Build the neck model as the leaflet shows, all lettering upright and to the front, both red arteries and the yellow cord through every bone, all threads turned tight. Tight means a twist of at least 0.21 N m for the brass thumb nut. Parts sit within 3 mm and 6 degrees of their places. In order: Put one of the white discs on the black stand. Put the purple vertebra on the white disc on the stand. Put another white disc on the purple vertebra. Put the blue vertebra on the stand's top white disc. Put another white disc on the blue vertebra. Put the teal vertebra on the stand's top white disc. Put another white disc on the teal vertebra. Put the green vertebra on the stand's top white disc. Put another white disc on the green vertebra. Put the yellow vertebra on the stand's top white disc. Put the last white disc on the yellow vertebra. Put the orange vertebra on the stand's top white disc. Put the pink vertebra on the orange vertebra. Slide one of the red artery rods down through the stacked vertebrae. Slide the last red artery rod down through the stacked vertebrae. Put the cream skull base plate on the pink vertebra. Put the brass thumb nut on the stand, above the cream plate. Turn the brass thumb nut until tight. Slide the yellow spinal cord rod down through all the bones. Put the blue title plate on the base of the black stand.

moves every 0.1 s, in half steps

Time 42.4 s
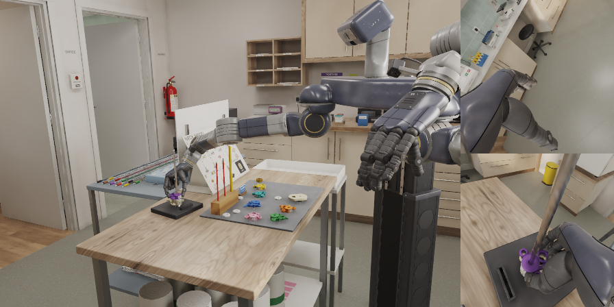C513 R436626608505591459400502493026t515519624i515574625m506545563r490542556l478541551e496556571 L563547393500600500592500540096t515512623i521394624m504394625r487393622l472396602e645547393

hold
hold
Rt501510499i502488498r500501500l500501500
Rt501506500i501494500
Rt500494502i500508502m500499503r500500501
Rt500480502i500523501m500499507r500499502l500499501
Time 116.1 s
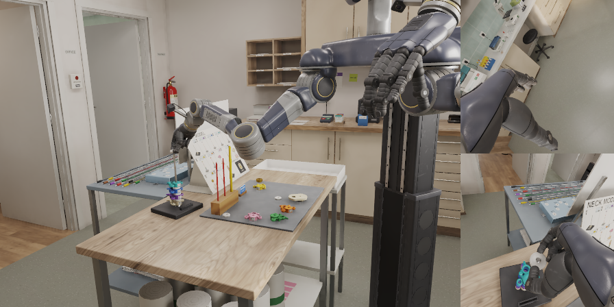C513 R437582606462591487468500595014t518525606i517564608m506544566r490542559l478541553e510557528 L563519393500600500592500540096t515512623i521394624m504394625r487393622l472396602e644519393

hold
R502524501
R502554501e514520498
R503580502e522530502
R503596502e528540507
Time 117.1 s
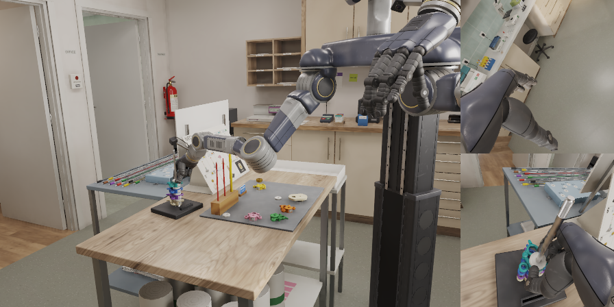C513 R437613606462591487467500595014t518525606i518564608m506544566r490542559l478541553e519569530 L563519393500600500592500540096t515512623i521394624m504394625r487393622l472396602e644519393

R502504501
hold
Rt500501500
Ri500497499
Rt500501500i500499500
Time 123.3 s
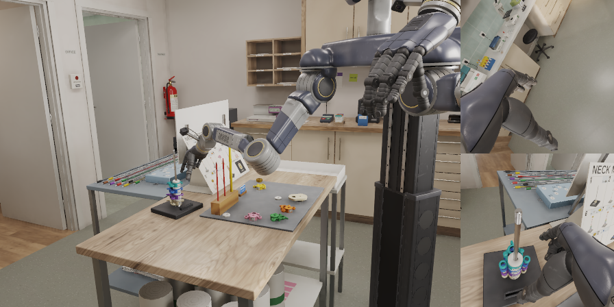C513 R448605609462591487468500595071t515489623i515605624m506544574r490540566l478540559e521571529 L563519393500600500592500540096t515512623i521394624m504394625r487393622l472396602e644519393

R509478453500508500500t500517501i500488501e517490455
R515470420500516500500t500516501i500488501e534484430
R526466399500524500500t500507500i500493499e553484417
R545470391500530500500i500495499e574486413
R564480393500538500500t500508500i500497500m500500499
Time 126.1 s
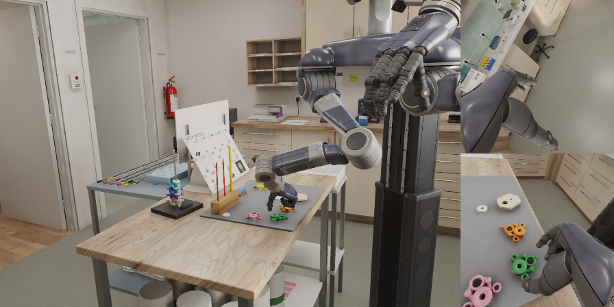C513 R538626563482591538591500542040t515509624i515585625m506544574r490540567l479539560e586559495 L563519392500600500592500540096t515512623i521394624m504394625r487393622l472396602e644519392

hold
R497512510
R494524521
R493534525
R491540524
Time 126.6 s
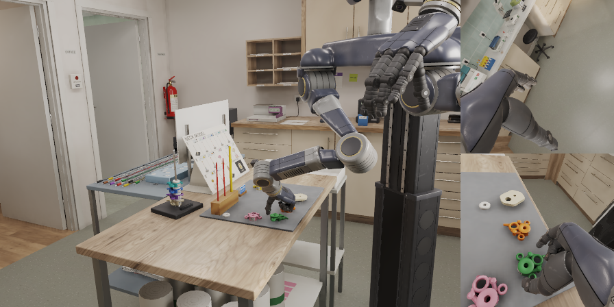C513 R537632567482591538591500542040t515509624i515585625m506544574r490540567l479539560e584562496 L563519392500600500592500540096t515512623i521394624m504394625r487393622l472396602e644519392

R493538515
R498530506
R502516504
R503504502
R502500501
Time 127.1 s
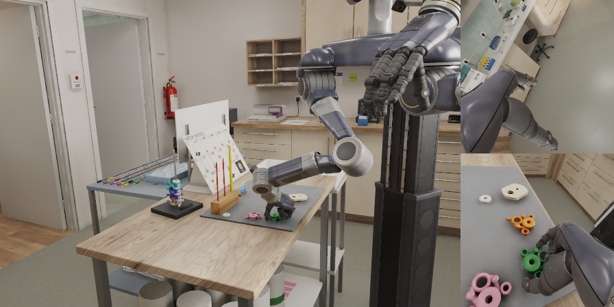C513 R536637568482591538591500542040t515509624i515585625m506544574r490540567l479539560e581566498 L563519392500600500592500540096t515512623i521394624m504394625r487393622l472396602e644519392

hold
Rt500505500i500496500
Rt500513500i500488500
hold
Rt500510500i500488500
Rt500498500i500499500
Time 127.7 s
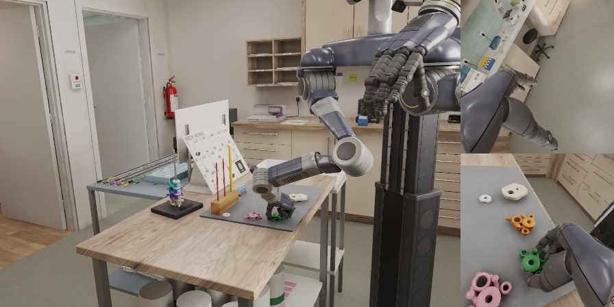C513 R536637568482591538591500542026t515518625i515575626m506544574r490540567l479539560e581566498 L563519392500600500592500540096t515512623i521394624m504394625r487393622l472396602e644519392

Rt500502499i500494499m500500499r500500498l500500499
Rt501507499i501491498m500500497r500500497l500500497
Rt501511498i501490498
R500496503m500500497r500500497l501500497
R500476503t500513498i501489498m500500497r500500497l501501498
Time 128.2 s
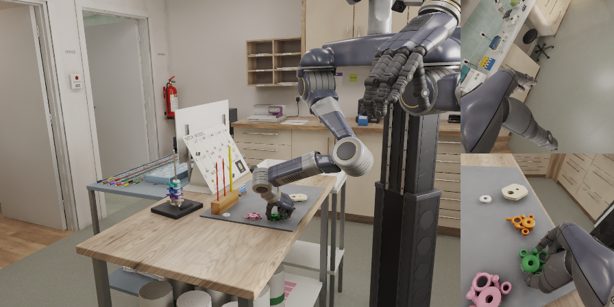C513 R536636568482591538591500542025t515518624i515573625m506544571r490540563l479540557e582565498 L563519392500600500592500540096t515512623i521394624m504394625r487393622l472396602e644519392

R499452504500498500500m500500497r500500497l501501498
R481432518500482500500m500500497r500500497l500500498
R458418533500462500500m500500497r500500497l500500498
R441416545500446500500
R429418554500438500500t501512498m500500497r500501497l500501498
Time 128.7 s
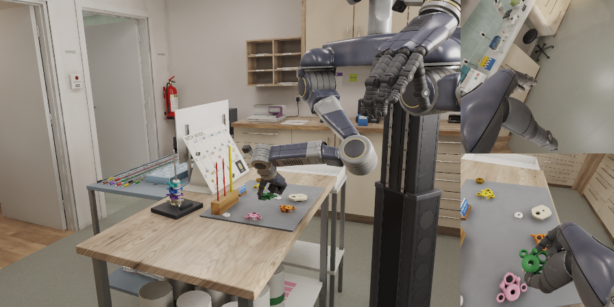C513 R525616575471591531573500568025t515518624i515573625m506544566r490540559l479540553e585565499 L563519392500600500592500540096t515512623i521394624m504394625r487393622l472396602e644519392

R426420559500434500500
R426420559500432500500e485548539
R424418557502434501500m500501498r500501499l500501498e466560552
R427422557502436501500e444568568
R443438547500448500500e443560569
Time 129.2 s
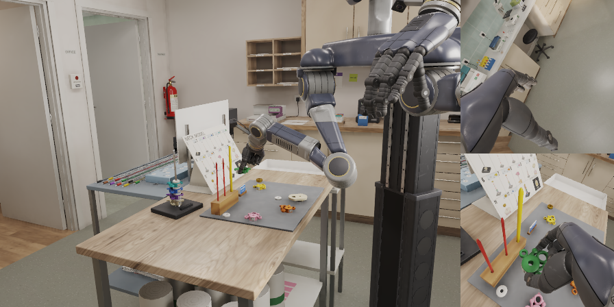C513 R506596588459591511526500597025t515519624i515573625m506545563r490542557l478542551e577579511 L563519392500600500592500540096t515512623i521394624m504394625r487393622l472396602e644519392

R458456533500464500500r499501499e454546565
R466464527500470503500e460540570
R467466525499472502500e463542586
R471468523500472500500e458530576
R474472523498474499500e441508533
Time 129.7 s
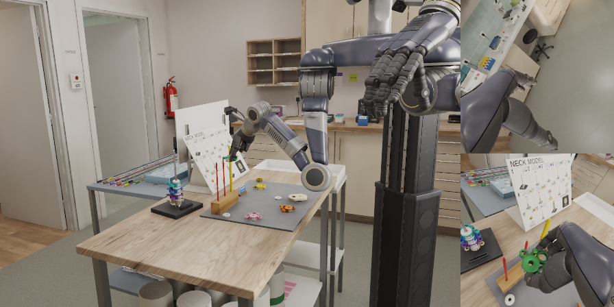C513 R495585595459591497493500600026t515519624i515573625m506545563r490542556l478542551e565590532 L563519393500600500592500540096t515512623i521394624m504394625r487393622l472396602e644519392

R474472523497474500500e418488494
R471470523499476502500e405474479
R471468523502476501500e402466482
R470468525502474501500e398458491
R457458535499464502500e367434510
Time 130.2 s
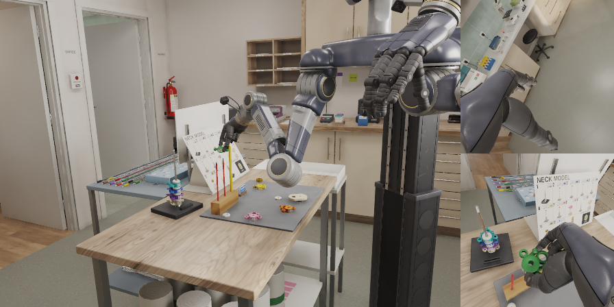C513 R487577600460591488471501596025t515519624i515573625m506545563r490542556l478542551e538582529 L563519392500600500592500540096t515512623i521394624m504394625r487393622l472396602e644519392

R440444544499450502500e351418550
R428438550502442501500e371420587
R422444551502438501500e400426602
R417456547502434501500e428430601
R415472537500434503500e450436593
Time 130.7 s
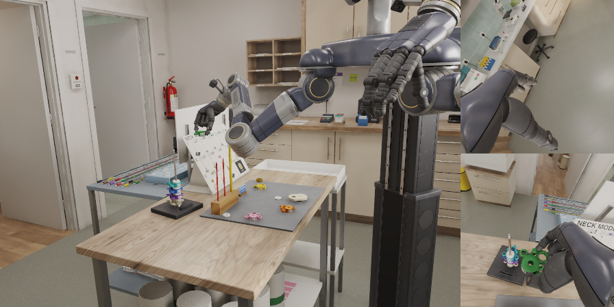C513 R465561612475591467421500561025t515519624i515573625m506545563r490542556l478542551e506561551 L563518393500600500592500540096t515512623i521394624m504394625r487393622l472396602e644519393

R411490526499436502500
R408508517499436502500
R410528508499440502500
R414544499500448503500
R422550495500454503500
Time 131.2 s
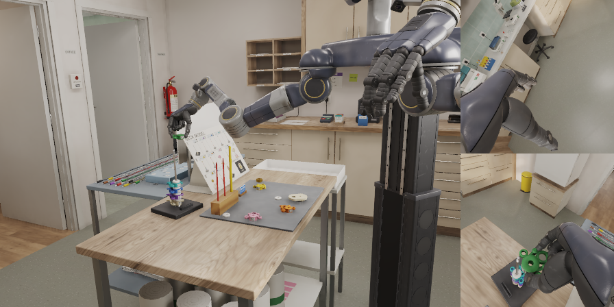C513 R441567615497591458400500509025t515519624i515573625m506545563r490542556l478542550e501548572 L563519393500600500592500540096t515512623i521394624m504394625r487393622l472396602e644519392

R441546491499464502500
R462536490499478502500
R483520492502490501500
R497508495
R501502496
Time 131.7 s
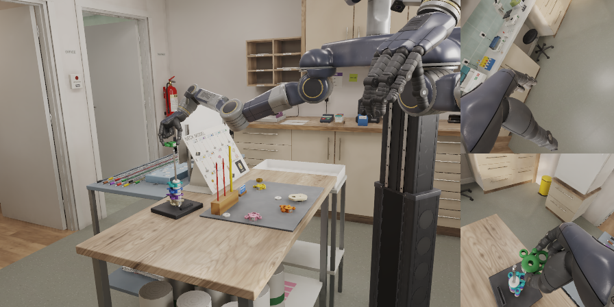C513 R434573614503591458400500494025t515519624i515573625m506545563r490542556l478542550e502543580 L563519393500600500592500540096t515512623i521394624m504394625r487393622l472396602e644519393

hold
hold
hold
R504500498
hold
R502498497
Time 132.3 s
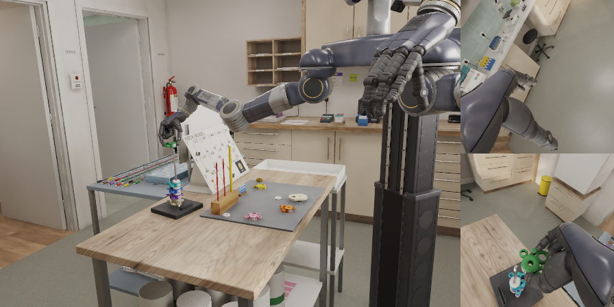C513 R434573614503591458400500494025t515519624i515573625m506545563r490542556l478542550e502544579 L563519393500600500592500540096t515512623i521394624m504394625r487393622l472396602e644519393

hold
R503498500
hold
R507498491500500497500
R511500473502500494500
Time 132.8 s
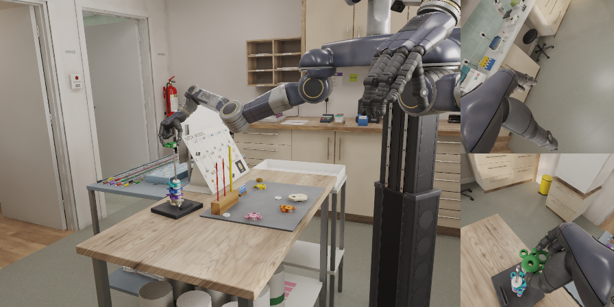C513 R435573612504591458400502494025t515519624i515573625m506545563r490542556l478542550e502544578 L563518393500600500592500540096t515512623i521394624m504394625r487393622l472396602e644519393

R512504469502500494500
R510512477501500496500
R507516488
R504516495
R502512501500500500500
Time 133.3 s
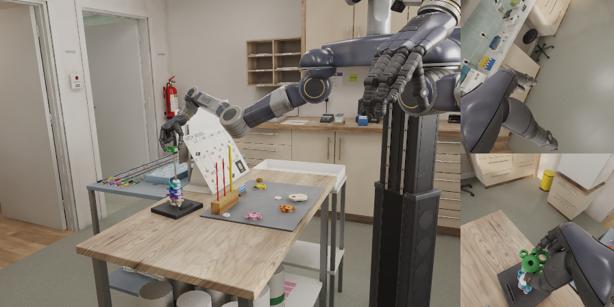C513 R436577608506591459400504494025t515519624i515573625m506545563r490542556l478542550e502549573 L563519393500600500592500540096t515512623i521394624m504394625r487393622l472396602e644519393

R502506501
hold
hold
hold
hold
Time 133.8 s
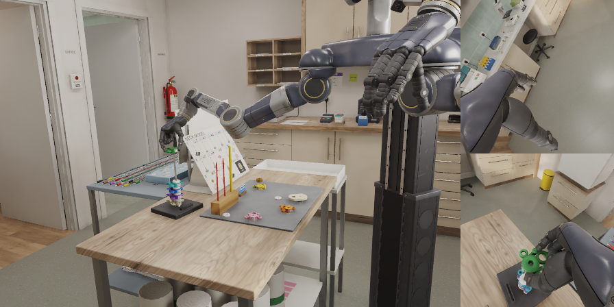C513 R436577608506591459400504494025t515519624i515573625m506545563r490542556l478542550e502549573 L563519393500600500592500540096t515512623i521394624m504394625r487393622l472396602e644519393

hold
R503496502
hold
hold
R503502500
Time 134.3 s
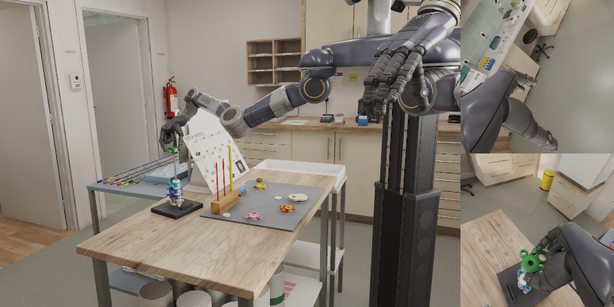C513 R436577608506591459400504494025t515519624i515573625m506545563r490542556l478542550e502549573 L563519393500600500592500540096t515512623i521394624m504394625r487393622l472396602e644519393

R503522500
R503548500
R503576500
R502592501
R503592500
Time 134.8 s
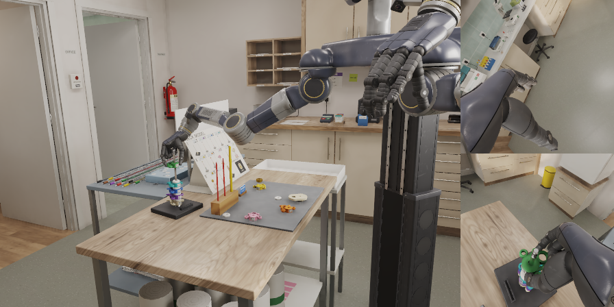C513 R436595608507591459400505494025t515519624i515573625m506545563r490542556l478542550e505555574 L563519393500600500592500540096t515512623i521394624m504394625r487393622l472396602e644519393

R504580501
R504556501
R503534500
R503516500
hold
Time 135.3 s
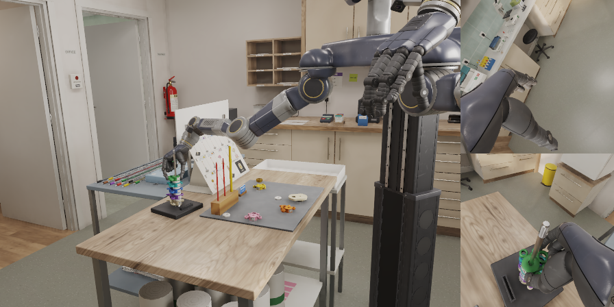C513 R436607608506591459400504494025t515519624i515573625m506545563r490542556l478542550e508559575 L563519393500600500592500540096t515512623i521394624m504394625r487393622l472396602e644519393

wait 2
Rr500501500
Rt501507500i501495500
Rt501496502i500509502m500500503r500500501l500500501
Rt500483502i500520502m500499507r500498503l501499503
Rt500473500i500529498m500499509r500499505
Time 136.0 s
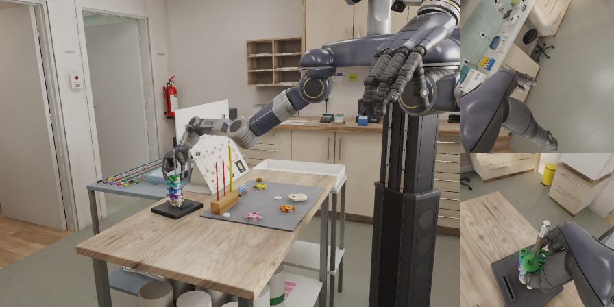C513 R437607608506591459400504494035t515514626i515583628m506544566r490542557l478542552e508559575 L563519393500600500592500540096t515512623i521394624m504394625r487393622l472396602e644519393

Ri500522496m500499508r500498507l501498507
Rt500485497i500512497m500500505l500499504
Rt500493498r500501503
Rr500500502l500500502
Rr500500502
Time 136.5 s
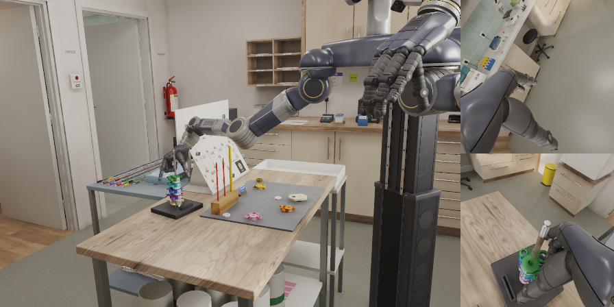C513 R436607608506591459400504494070t515489623i515605624m506543574r490541564l478540557e508559575 L563519393500600500592500540096t515512623i521394624m504394625r487393622l472396602e644519393

hold
Rl500499501
R502498501
Re488482493
Rl501500500e478470485
Re478468485
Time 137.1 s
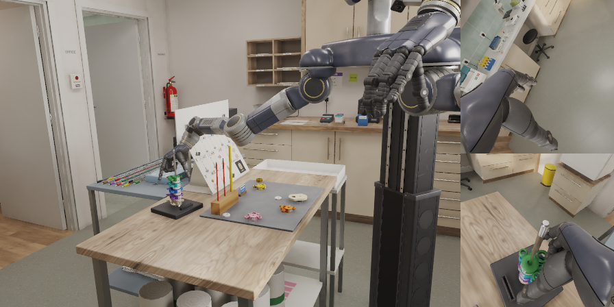C513 R436607608506591459400504494071t515488623i515606624m506544574r490541566l479539559e505556573 L563519393500600500592500540096t515512623i521394624m504394625r487393622l472396602e644519393

Re480468490
Re482466491
Re482466494
Re484464495
Re486462499
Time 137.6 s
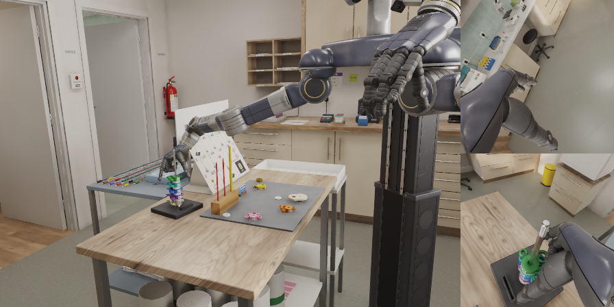C513 R436607608506591459400504494072t515488623i515606624m506544574r490541566l479539559e500547571 L563519393500600500592500540096t515512623i521394624m504394625r487393622l472396602e644519393

Re486460502
Re488460506
Re491462505
Re491462511
Re494462511
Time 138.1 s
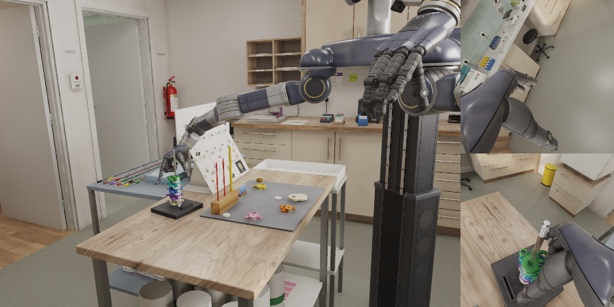C513 R436607608506591459400504494072t515488623i515606624m506544574r490541566l479539559e497536573 L563519393500600500592500540096t515512623i521394624m504394625r487393622l472396602e644519393

Re497462510
R503496502t500503501i500492502e499464514
R502480507t500511501i500484500e499470512
R502462517t500511501i500484498e500476510
R513458548500496500500t500512500i500488492e511486544
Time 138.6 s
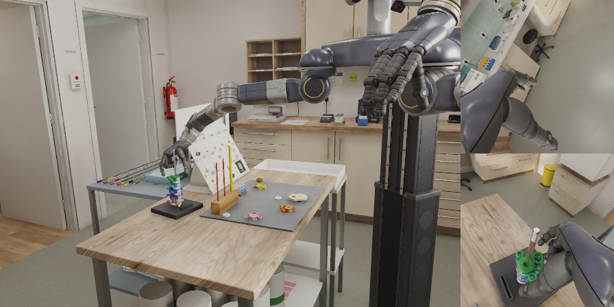C513 R436603610506591459400504494054t515497625i515590624m506544574r490541566l479539559e497527576 L563519393500600500592500540096t515512623i521394624m504394625r487393622l472396602e644519393

R528464581500490500500t500509496i501487483
R559478590500484503500t500511490i501489486
R586492578499478504500t501512483i501492491
R603506556499478504500t501510486e527504549
R614518534499482504500t500505495e514502524
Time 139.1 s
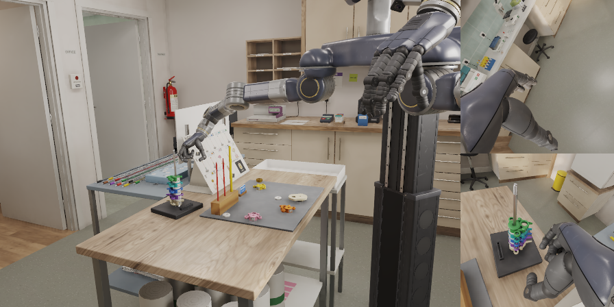C513 R457599631511592461403501477028t516516608i516575608m506544574r490541566l479539559e505528595 L563518393500600500592500540096t515512623i521394624m504394625r487393622l472396602e644519393

R617526516499486502500t499500503i501496499m500500499r500500499l500500499e506504505
R617532506500490500500t500503498i500500499m499500500r500499500l500500501e502512504
R617538500500494500500t500501498i500499500m500500499l500500501e503512502
R616542498500496500500t500503497i500497500m500500498r500500498l500500499e507510508
R616544492t500500499i500501501m500500501r500501500l501500500e509516512
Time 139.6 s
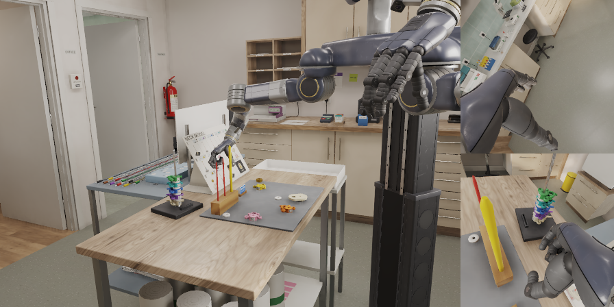C513 R489610632512592462404500470024t516518608i517571607m506544573r490540565l479539559e506530596 L563519393500600500592500540096t515512623i521394624m504394625r487393622l472396602e644519393

R615544489498498499500t501501499m500500501r500500501l501500500e511526509
R614544488498498499500l500500501e518532516
R614544488e524538521
R614544488500498500500e528538522
R614544491500496500500e536540528
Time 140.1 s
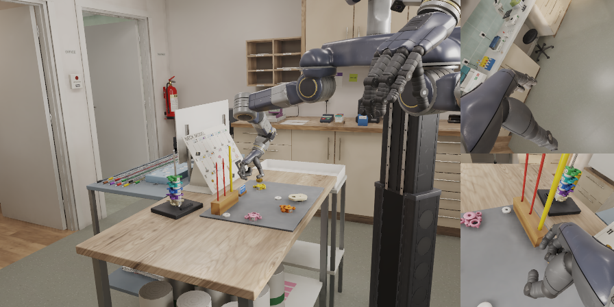C513 R517621629512592462405500469025t517519607i517574608m506544574r490540566l479539560e512538601 L563519393500600500592500540096t515512623i521394624m504394625r487393622l472396602e644519392

R610542490e539540528
R603540492e541540525
R579532493e535532520
R553520494e526520515
R528510497
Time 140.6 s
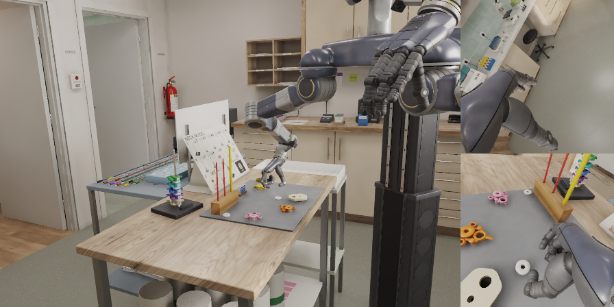C513 R541630627513591462405500468025t517519607i517574608m506544574r490540566l479539560e521547607 L563518393500600500592500540096t515512623i521394624m504394625r487393622l472396602e644519392

hold
R502500501
hold
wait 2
R506514489500498500500
R510532480
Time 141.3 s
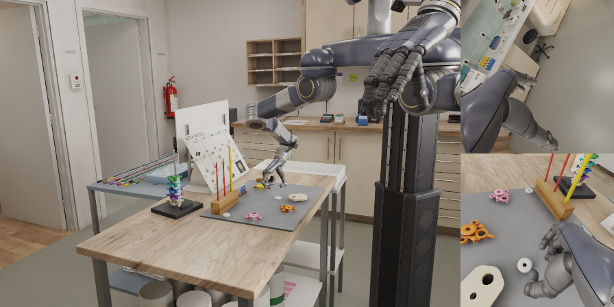C513 R542631627513591462405500468025t517519607i517574608m506544574r490540566l479539560e522549607 L563519393500600500592500540096t515512623i521394624m504394625r487393622l472396602e644519392

R510542480
R508544483
R506534489
R502520497
R503510500
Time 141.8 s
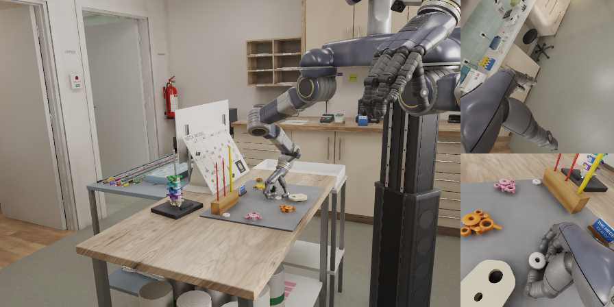C513 R544641622514591462406500467025t517519607i517574608m506544574r490540566l479539560e525554605 L563519393500600500592500540096t515512623i521394624m504394625r487393622l472396602e644519392

hold
Rt499500500
hold
Rt500504500i500496500
Rt501511500i501488500
hold
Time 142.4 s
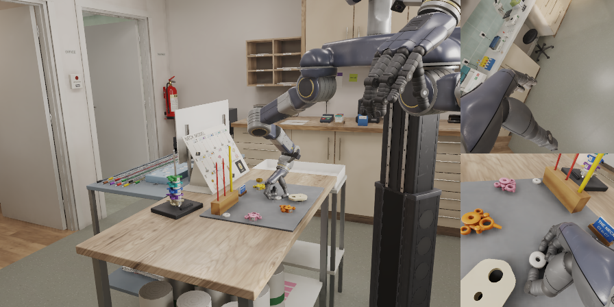C513 R544642623514591462406500467016t518524607i517567608m506544574r490540566l479539560e525555605 L563519393500600500592500540096t515512623i521394624m504394625r487393622l472396602e644519392

Ri500495500
Rt499500500i500500499
Rt499498499i501497498m500500499r500501499l500500499
Rt499500498i501494497m500500497r500500497l501500497
Rt499502499i501494498
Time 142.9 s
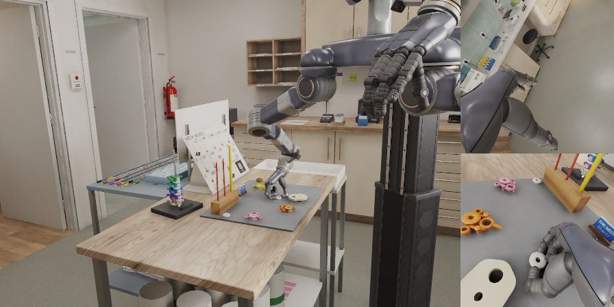C513 R544642622514591462406500467014t517525606i518564607m506544572r490540564l479539558e525555605 L563519393500600500592500540096t515512623i521394624m504394625r487393622l472396602e644519392

Rt500504499i501495499m500500497r500500497
Rm500500497r500500497l501500497
Rm500500497r500500497
Rt500504498i501493497m500500497r500500497
Rm500500497r500500497l500500498
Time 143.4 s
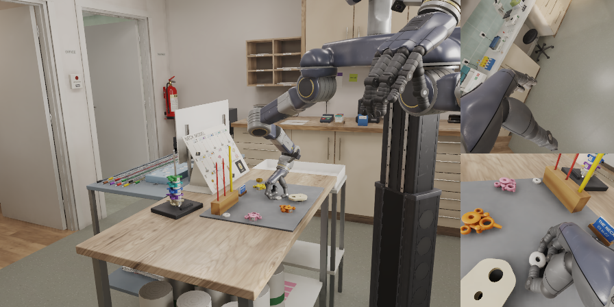C513 R544642623514591462406500467013t518526606i518565608m506544568r490540560l479539555e525555605 L563519393500600500592500540096t515512623i521394624m504394625r487393622l472396602e644519392

Rm500500497l500500498
R500496500m500500497r500501497l500501498
R500476500m500500497e490484503
R496452502t499501499i500494498m500501498l500501499e479470501
R473432505500506500500t499500499i500496499m500501500r499502500l500501499e464456494
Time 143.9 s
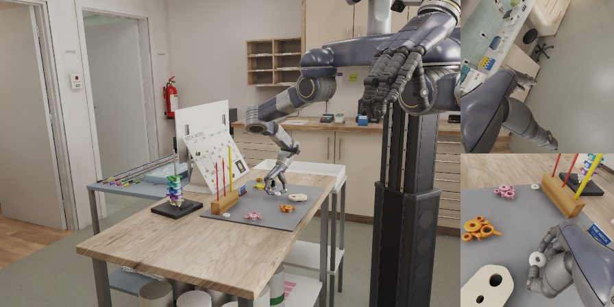C513 R543635623513592462405500468013t518526607i517565608m506544563r490541557l479540552e522551605 L563519393500600500592500540096t515512623i521394624m504394625r487393622l472396602e644519392

R449418510500512500500m500500502l500501500e454444487
R426414513500516500500r500501501l500500501e452436483
R412416515500518500500t500502499i501496498e451432474
R406418515497518500500t500501500m500500501r500500501e455430470
R408418517497520500500e462432470
